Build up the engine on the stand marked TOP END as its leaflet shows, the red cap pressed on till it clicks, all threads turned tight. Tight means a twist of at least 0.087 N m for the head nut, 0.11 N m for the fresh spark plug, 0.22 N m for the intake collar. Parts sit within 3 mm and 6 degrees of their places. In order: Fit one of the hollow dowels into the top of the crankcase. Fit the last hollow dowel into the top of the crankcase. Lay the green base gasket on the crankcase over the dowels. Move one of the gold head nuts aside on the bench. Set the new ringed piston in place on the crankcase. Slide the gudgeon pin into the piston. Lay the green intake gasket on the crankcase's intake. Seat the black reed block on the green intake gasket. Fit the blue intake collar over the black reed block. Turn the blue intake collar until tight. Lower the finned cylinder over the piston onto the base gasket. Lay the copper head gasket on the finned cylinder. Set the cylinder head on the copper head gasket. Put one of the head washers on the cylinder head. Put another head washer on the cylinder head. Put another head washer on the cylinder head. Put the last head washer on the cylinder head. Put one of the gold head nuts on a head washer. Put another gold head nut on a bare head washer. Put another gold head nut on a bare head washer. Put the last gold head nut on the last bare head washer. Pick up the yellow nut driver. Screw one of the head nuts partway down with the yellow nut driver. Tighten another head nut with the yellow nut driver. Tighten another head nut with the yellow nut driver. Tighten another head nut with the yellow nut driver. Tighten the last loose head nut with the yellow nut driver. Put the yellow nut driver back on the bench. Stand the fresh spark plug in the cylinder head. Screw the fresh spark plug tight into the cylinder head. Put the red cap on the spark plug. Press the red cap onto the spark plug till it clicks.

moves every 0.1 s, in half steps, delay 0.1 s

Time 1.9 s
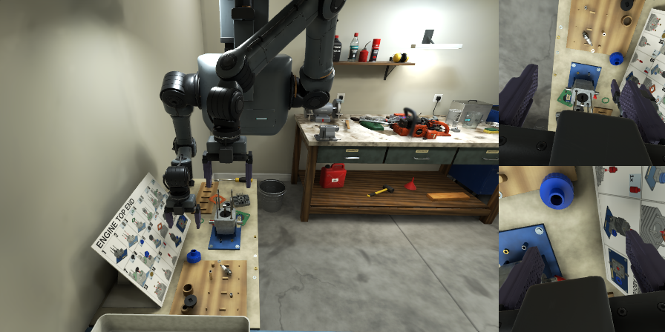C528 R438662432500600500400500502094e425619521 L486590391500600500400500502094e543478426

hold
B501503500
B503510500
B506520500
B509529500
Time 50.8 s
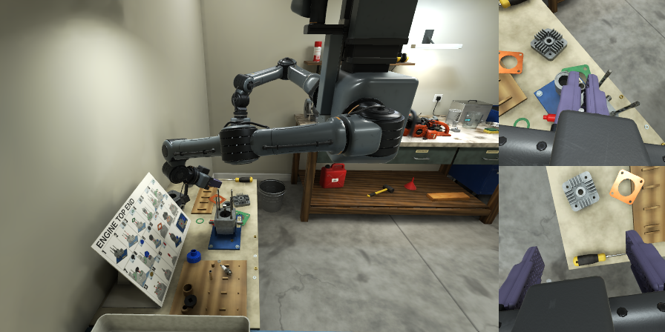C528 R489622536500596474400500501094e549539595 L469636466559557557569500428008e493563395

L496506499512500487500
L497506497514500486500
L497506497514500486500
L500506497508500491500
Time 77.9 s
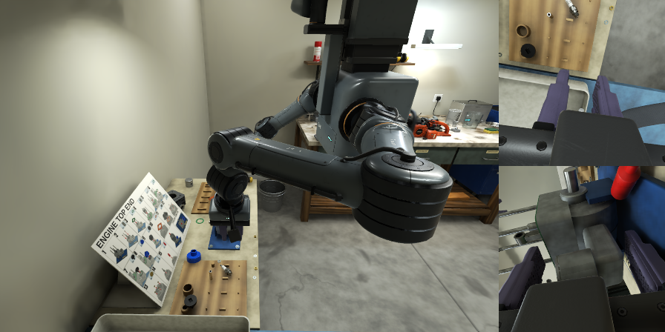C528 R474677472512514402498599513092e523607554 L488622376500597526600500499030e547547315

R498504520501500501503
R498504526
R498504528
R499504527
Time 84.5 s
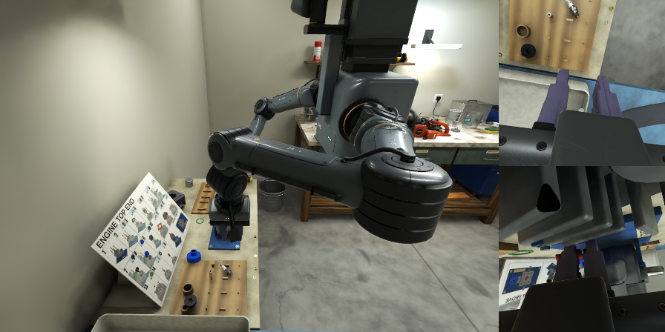C528 R471690485477564426595500470011e521585571 L488622376500597526600500499030e547547315

hold
R504492510
R508482524
R508470544
R514462552
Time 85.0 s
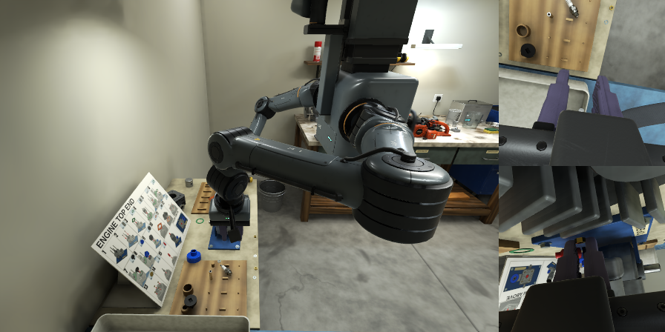C528 R472688487477564427595500470011e522584573 L488622376500597526600500499030e547547315

R545458531e542470549
R576462498e552484547
R593490475
R593520464
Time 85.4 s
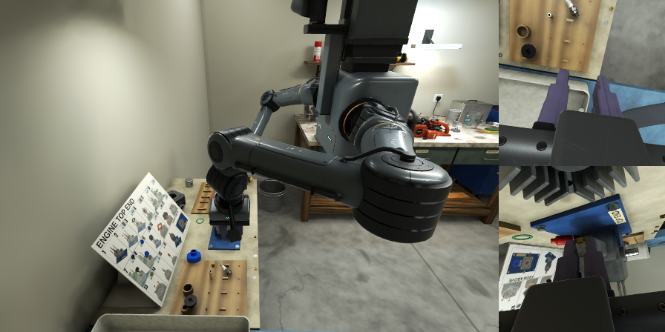C528 R482679493477564427595500470011e531578583 L488622376500597526600500499030e547547315

R583534463
R569536472
R543538483
R521536492
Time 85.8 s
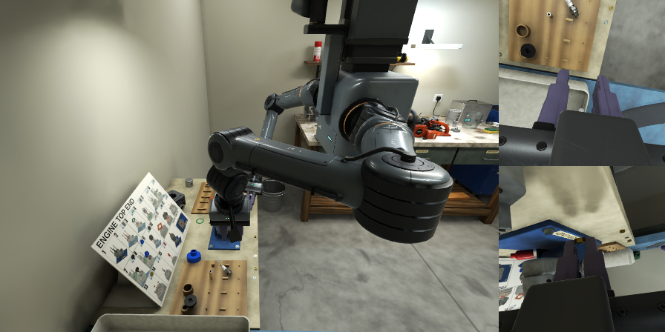C528 R500685486477564427595500470011e535583584 L488622376500597526600500499030e547547315

R506528497
R501516499
R500508500
hold
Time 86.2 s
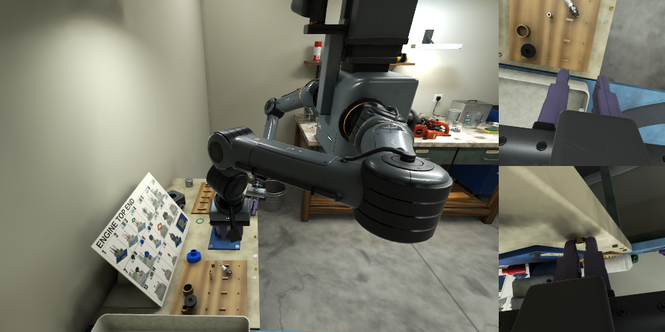C528 R503691485477564426595500470011e535588581 L488622376500597526600500499030e547547315

hold
R500500500500500500510
R500500500500500500508
hold
hold
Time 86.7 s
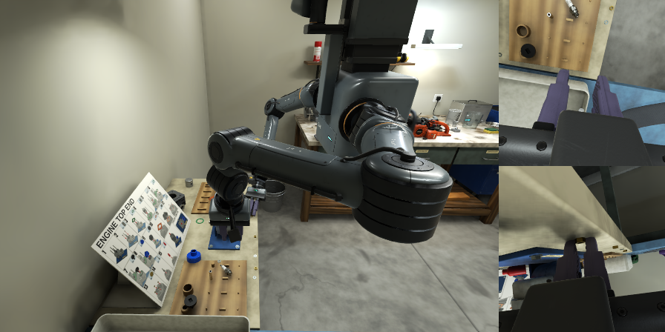C528 R503692485477564426595500470013e535588581 L488622376500597526600500499030e547547315

hold
hold
hold
hold
R499488501501500499500
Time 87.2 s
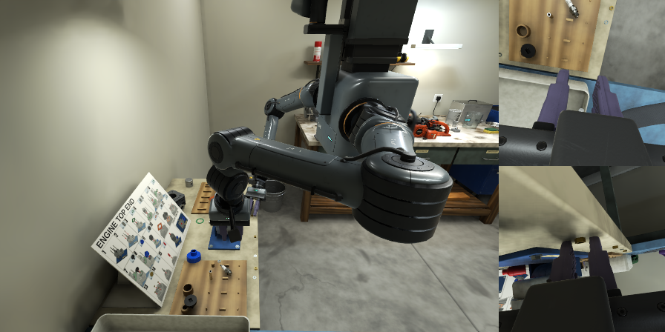C528 R503692485477564427595500470018e535588581 L488622376500597526600500499030e547547315

R499474504501504496512
R495462514500514483500
R495458526499526466500
R488448538499542452500e518450531
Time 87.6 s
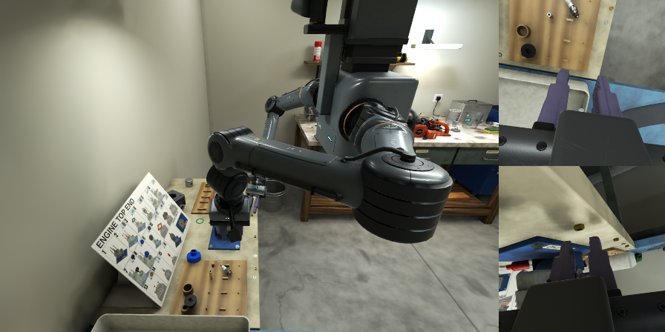C528 R502687487477565428594494465019e536584584 L488622376500597526600500499030e547547315

R486438547499552441500
R486432553498560435500
R486428556501566432500
R484426557503570433500
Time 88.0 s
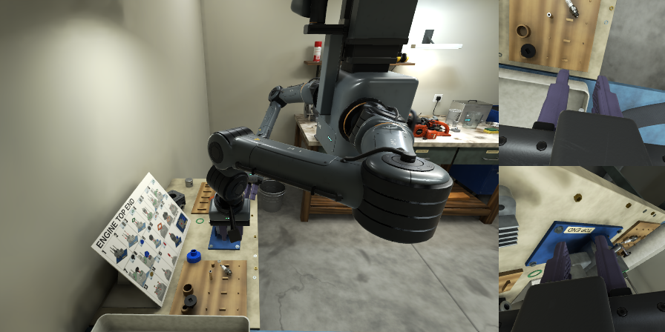C528 R499674497481574435564460435031e542573591 L488622376500597526600500499030e547547315

R484426557504572438500
R486426558506574439500
R484426557506576442500
R483426558507578443500
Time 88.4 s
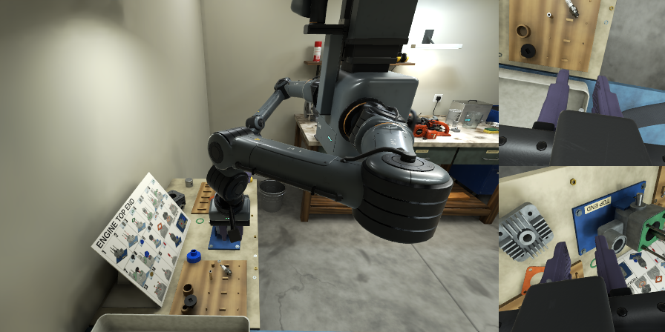C528 R496657509486583446498446416031e549563596 L488622376500597526600500499030e547547315

R484426557510580446500e504466504
R484426557512582450500e497466503
R483426556512582453500
R484430554512580459500
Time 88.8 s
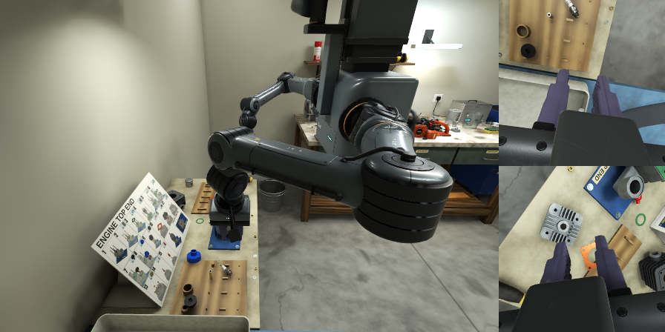C528 R493641522492591459432465435031e552556598 L488622376500597526600500499030e547547315

R486434550513574463500
R490444543511564469500
R489456534508552477500
R492472523508536486500
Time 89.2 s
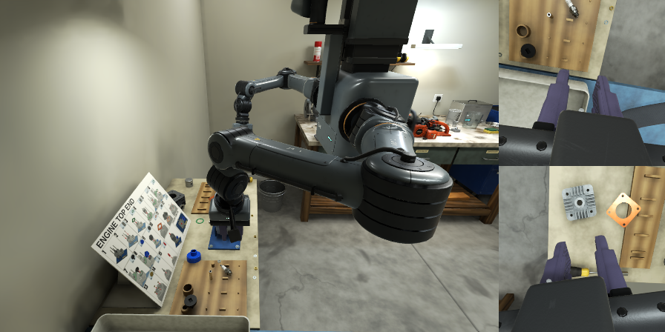C528 R490626533498595470402492482031e550551597 L488622376500597526600500499030e547547315

R493482513507522490500
R497490506503510494500
hold
hold
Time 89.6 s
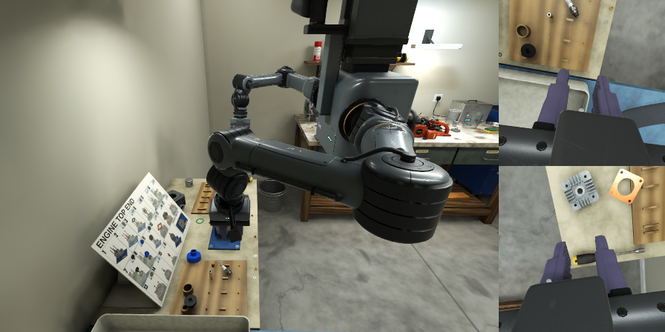C528 R489622537500597474400500501031e548550597 L488622376500597526600500499030e547547315

hold
B504500499
B516500499
B532500498
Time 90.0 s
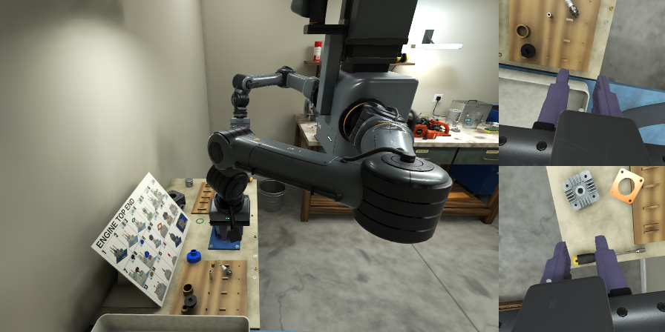C528 R489622537500597474400500501031e548550597 L488622376500597526600500499030e546547315

B545500497
B550500496
B547500497
B538500498
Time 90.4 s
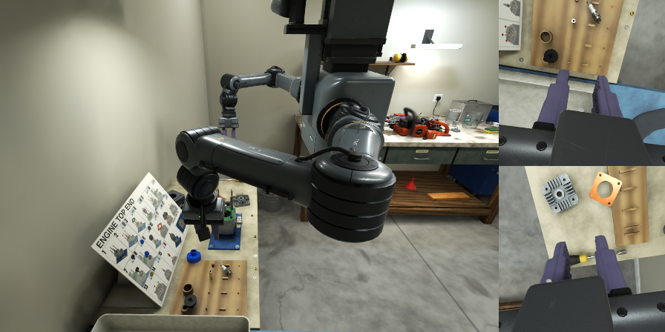C528 R472622538500597474400500501031e532550597 L469622377500597526600500498030e528547316

B523500499
hold
hold
hold
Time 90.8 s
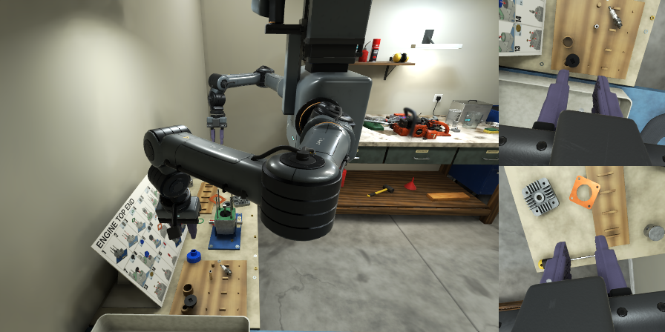C528 R460622539500597474400500502031e521550597 L457621377501597526600500497030e515547316

hold
hold
R492510503501496501535
R483522506503492503500
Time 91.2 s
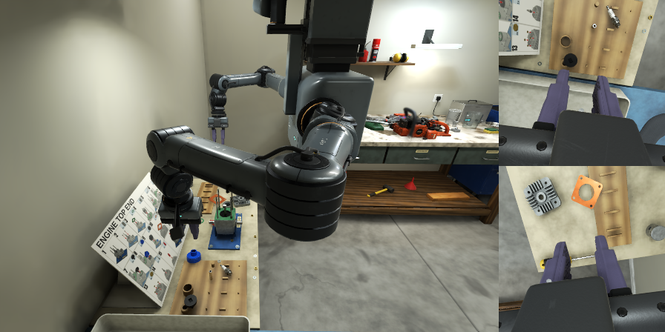C528 R461622538500597474400500502031e522550597 L458622377501597526600500498030e516547316

R471536511504486504500
R461548515507480504500
R449562518509476505500
R441574521509472505500
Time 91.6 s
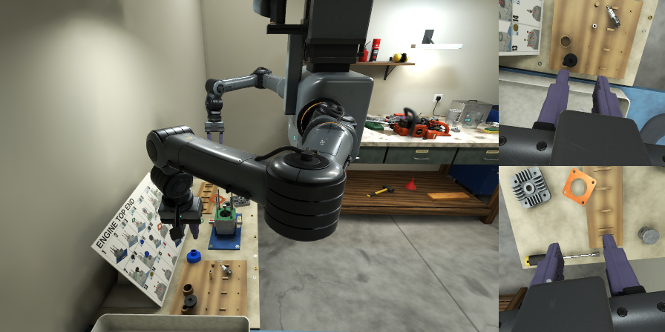C528 R455629541500597477400498491053e516551595 L458622377501597526600500498030e516547316

R437578526510470507500
R435578524510468507500
R435580524510468507500e438518460
R435580524511468505500e435518452
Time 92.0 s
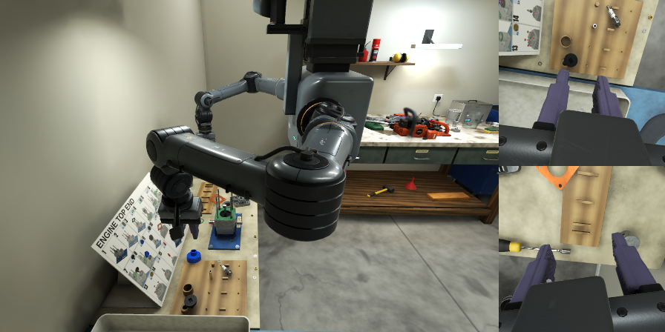C528 R442646546501599484405495469066e504556588 L458622377501597526600500498030e516547316

R434578526511468505500
R433578524510468504500
R435578524510468504500
R437574523510470504500
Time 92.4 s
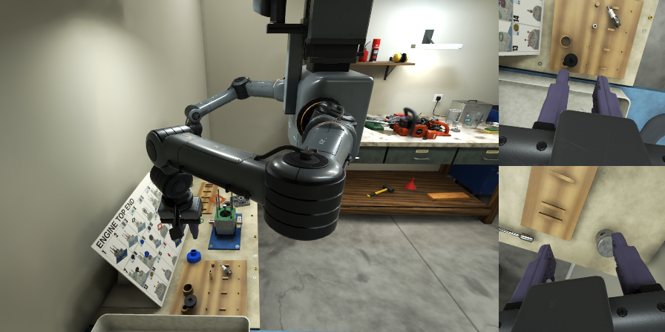C528 R428664551501600492416496446066e490561576 L458622377501597526600500498030e516547316

R445566520509474503500
R454556517509478503500
R466540512506484503500
R479524508504490501500
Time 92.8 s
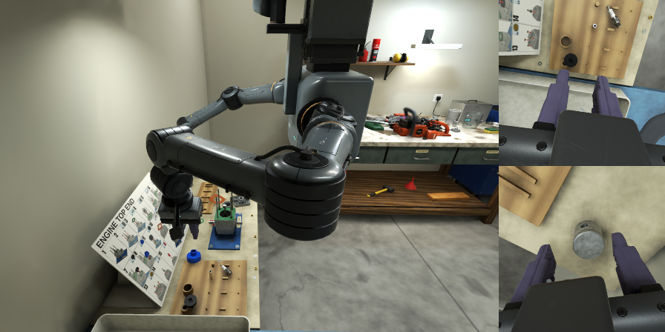C528 R416678555501600498428499430066e479570560 L458622377501597526600500498030e516547316

R490510504
hold
R499500501
hold
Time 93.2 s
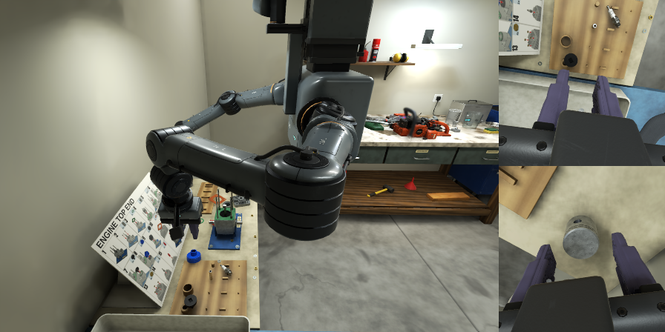C528 R413681556500600500432500427066e477573554 L458622377501597526600500498030e516547316

hold
R500510500500498500500
R501518501500496500500
R501522499
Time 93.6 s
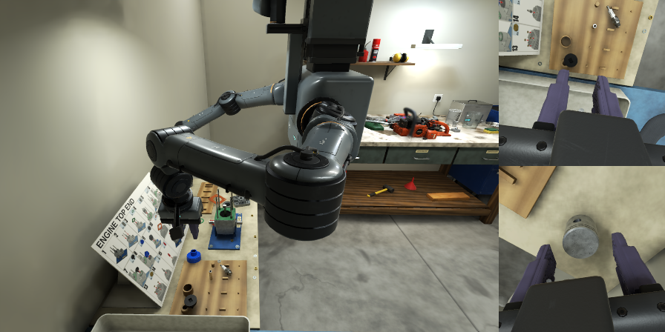C528 R413682556500600500432500427066e477574554 L458622377501597526600500498030e516547316

R500522500500498500500
R500520500
R500516500
R499508501
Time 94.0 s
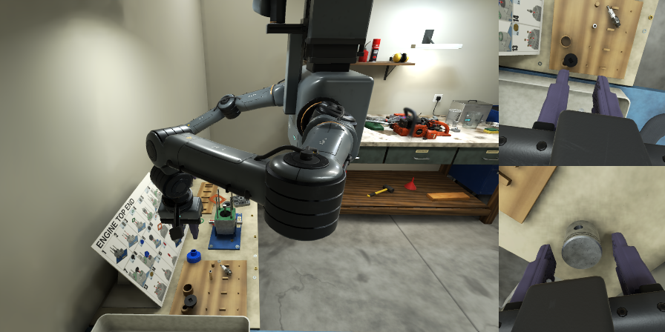C528 R413687556500600500433500425066e476578551 L458622377501597526600500498030e516547316

hold
hold
R500500500500500500471
hold
hold
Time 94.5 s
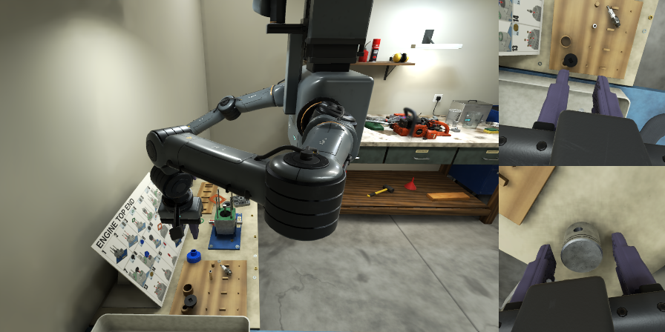C528 R413688557500600500433500425066e476579550 L458622377501597526600500498030e516547316

hold
hold
hold
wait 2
R501486499500500500490
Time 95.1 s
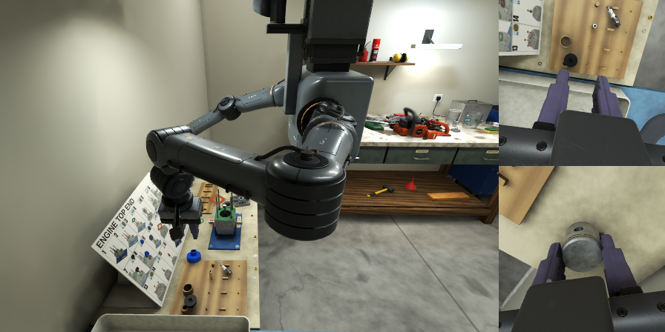C528 R413688557500600500433500425043e476579550 L458622377501597526600500498030e516547316

R503472494
R511460480500496500500
R526454458500490500500
R537446441500486500500
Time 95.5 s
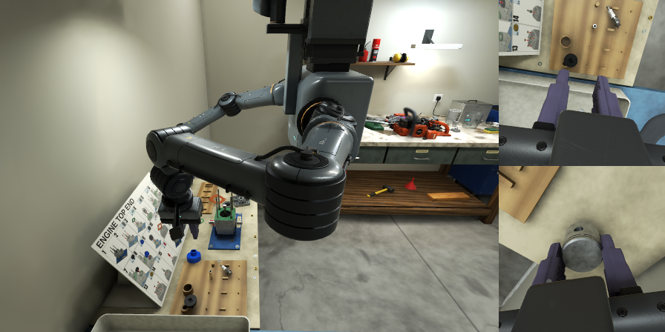C528 R414683554500600500434500425043e477574555 L458622377501597526600500498030e516547316

R542440433500486500500e519446546
R545436427499484499500e511450532
R548436427499484499500e512454525
R546436425499484499500
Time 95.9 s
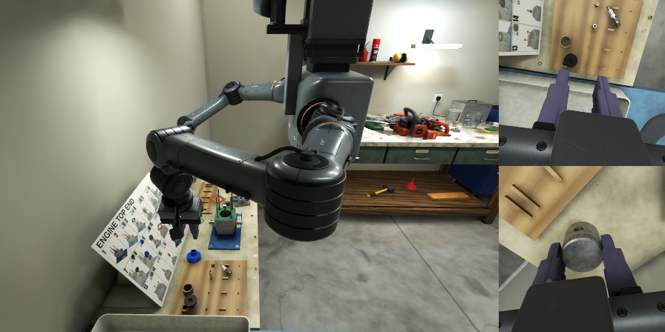C528 R423670541499600501443500418043e481563566 L458622377501597526600500498030e516547316

R546436425500484497500
R545436424500484497500
R546436425499486499500
R545438427499486499500
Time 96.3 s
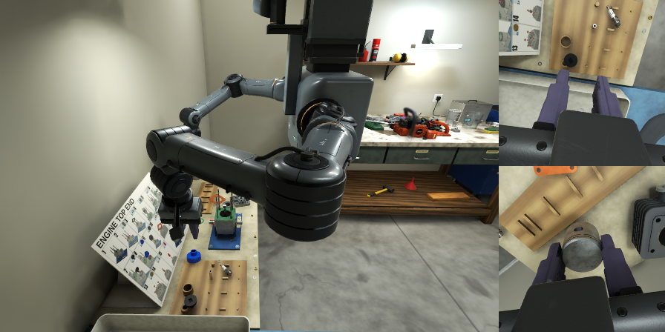C528 R433656524500600500453500412043e482555568 L458622377501597526600500498030e516547316

R545438427500484500500e490454482
R544436425500484500500e485444472
R545436427500484497500e485438466
R545436427500484497500e485440461
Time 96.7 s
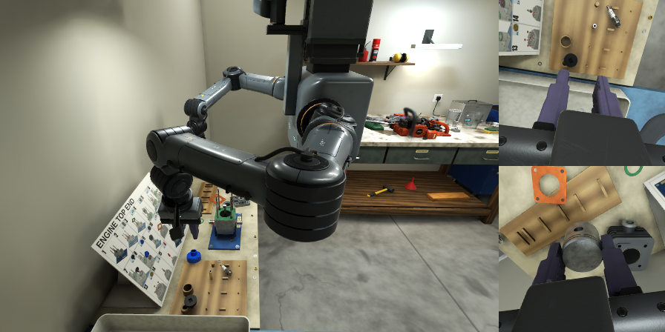C528 R443642508499600500464500407043e481545565 L458622377501597526600500498030e516547316

R546438425500484500500e488436455
R548442424500484500500e489436451
R549450422500484497500e487452447
R550466415499482499500e482476441
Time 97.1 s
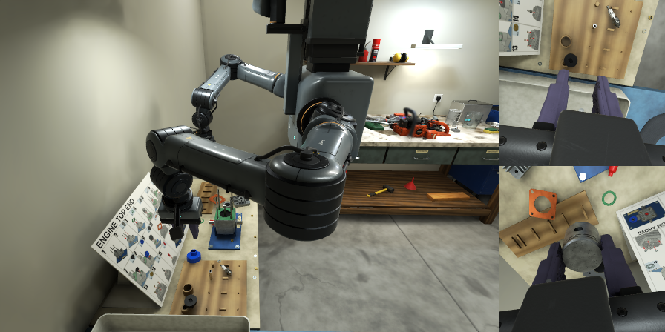C528 R453628492499600500475500403043e478531555 L458622377501597526600500498030e516547316

R553486412500482500500e476492433
R555508411500484500500e473502424
R550526415499484499500e474512420
R546532425499486499500
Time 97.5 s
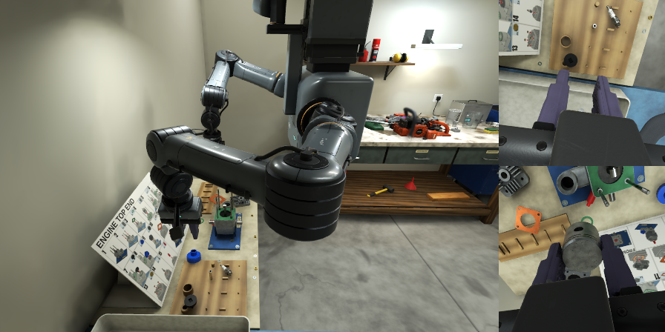C528 R465625473499600501488500401043e473528540 L458622377501597526600500498030e516547316

R537530438500488500500
R526522456500492500500
R516514471499494501500
R508506488
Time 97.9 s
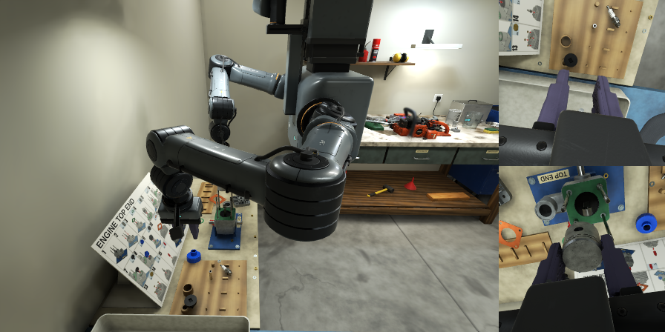C528 R473631459500600501497501400043e469532526 L458622377501597526600500498030e516547316

hold
hold
hold
R500512500
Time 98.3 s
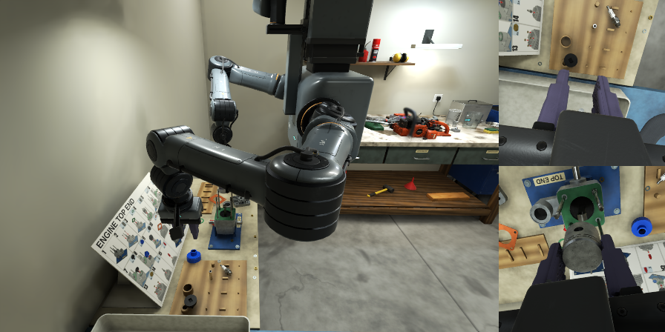C528 R474632458499600500499500400043e469533525 L458622377501597526600500498030e516547316

R500528500
R500540497500500497500
R499548499
R499552501
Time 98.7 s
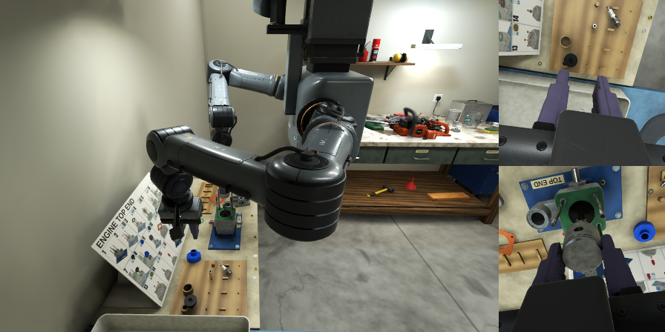C528 R474639457501600500499500400043e468536523 L458622377501597526600500498030e516547316

R500550500
R501542499
R500530500
R500516500
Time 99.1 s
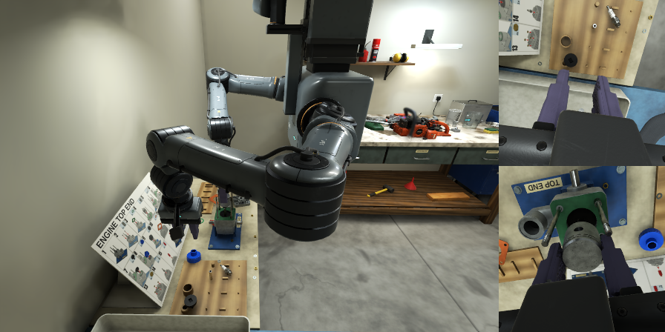C528 R475649457501600500499500400043e467544522 L458622377501597526600500498030e516547316

hold
hold
hold
R497502500500500492500e500498503
R494506500500500483500
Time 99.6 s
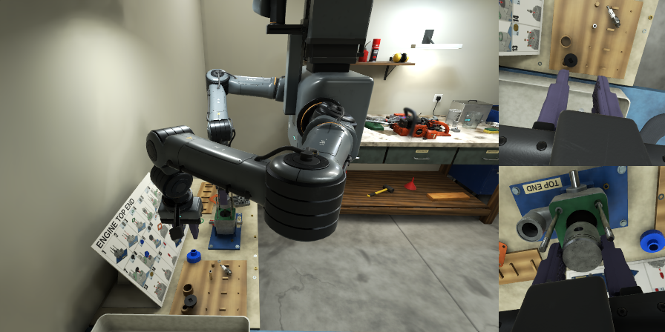C528 R475650457501600500499500400043e466545521 L458622377501597526600500498030e516547316

R494506500500500483500
R499506501498500487500
R500506500
R500504500501500499500
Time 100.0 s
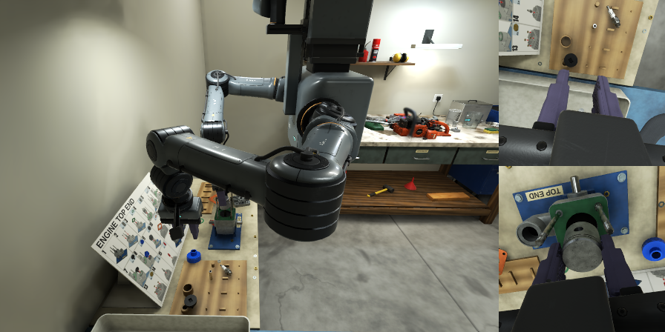C528 R474652457512599499499500400043e466547522 L458622377501597526600500498030e516547316

hold
R503500500
hold
R503500500
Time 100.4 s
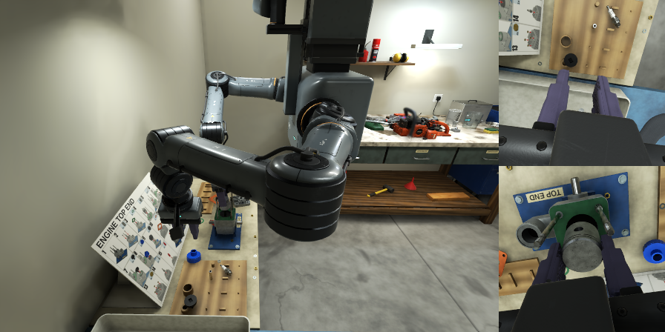C528 R474652457513599500499500400043e466547522 L458622377501597526600500498030e516547316

R503500500500500506500
R503500500499500513500
R503500500499500516500
R503502500500500514500
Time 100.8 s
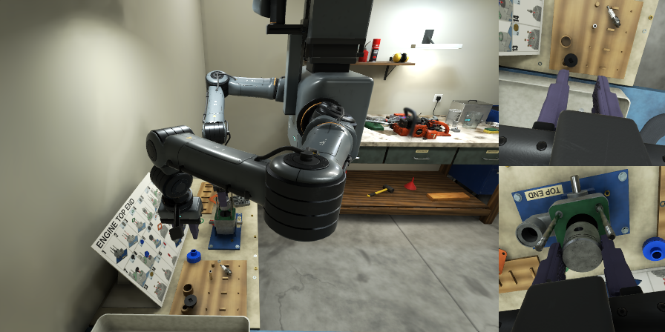C528 R474652457507600500499500400043e466547522 L458622377501597526600500498030e516547316

hold
R500502500
R500504500
hold
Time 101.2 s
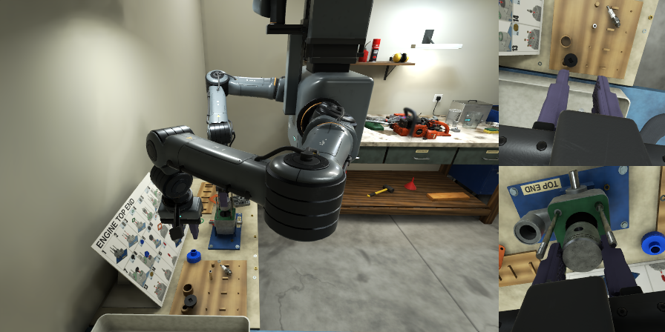C528 R474653457501600500499500400043e466547521 L458622377501597526600500498030e516547316

hold
R500500500
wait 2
R500504500
R500510500
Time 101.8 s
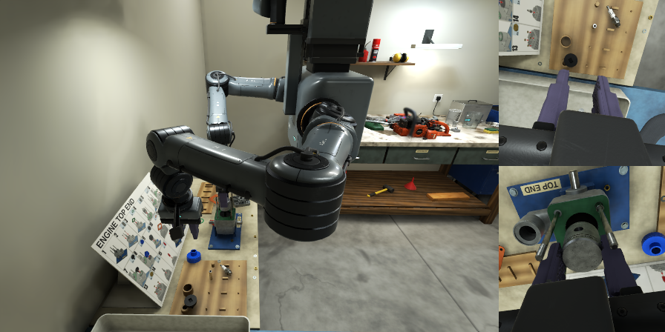C528 R474653457501600500499500400043e466547521 L458622377501597526600500498030e516547316

R500512500
R500512500
hold
hold
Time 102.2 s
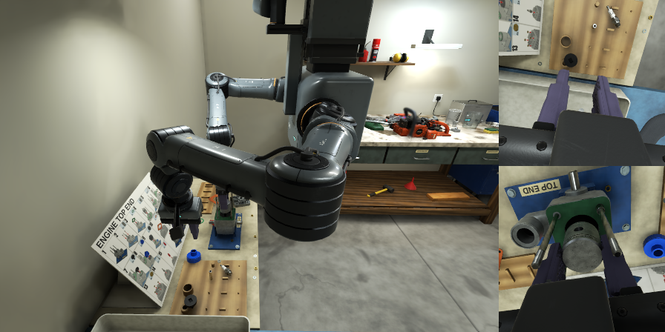C528 R474656457501600500499500400043e466549520 L458622377501597526600500498030e516547316

R500500500
hold
R500500500500500500510
hold
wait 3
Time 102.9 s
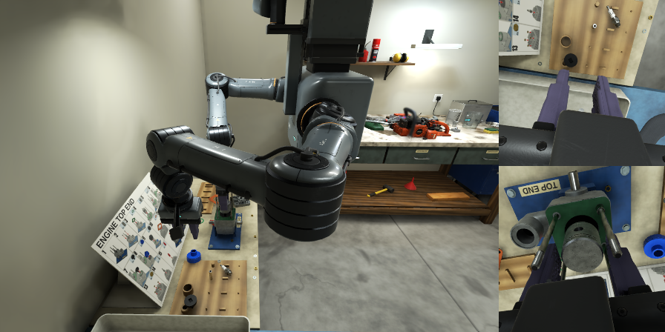C528 R474656457501600500499500400053e466549520 L458622377501597526600500498030e516547316

hold
R500486500 L502510504501506499497
R502472504500502500500 L503522508501512496500
R503464523499512501500 L506536514501520493500
R508462544497524500500 L510552521503528491500
